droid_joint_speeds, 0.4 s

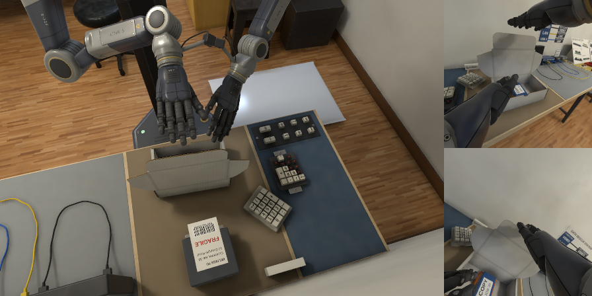R joints -5 20 -64 101 -42 -88 68, 442 51 215, 44 -3 -90, 89 -7 44, 30, tips 57 103 75, 27 143 97, 4 153 102, -17 145 97, -39 120 89. L joints 88 61 -144 103 14 5 78, 340 116 99, -5 -69 -72, -98 16 -9, 30, tips 56 -104 74, 27 -144 97, 4 -153 102, -17 -145 97, -39 -121 88. Torso joints 700. Base. Camera 812 35 768, -45 13 -88, 26 97 2

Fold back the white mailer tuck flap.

[0.04, 0.01, 0.04, -0.19, 0.02, 0.20, 0.07, 0.70, -0.001, 0.002, -0.002, 0.000, 0.000, 0.000, 0.000, 0.000, 0.000, 0.000, 0.000, 0.000, 0.000, 0.000, 0.000, 0.01, -0.19, -0.07, -0.29, -0.05, 0.14, -0.08, 0.69, 0.000, 0.000, 0.000, 0.000, 0.000, 0.000, 0.000, 0.000, 0.000, 0.000, 0.000, 0.000, 0.000, 0.000, 0.000, 0.000, 0.000, 0.000, 0.000]
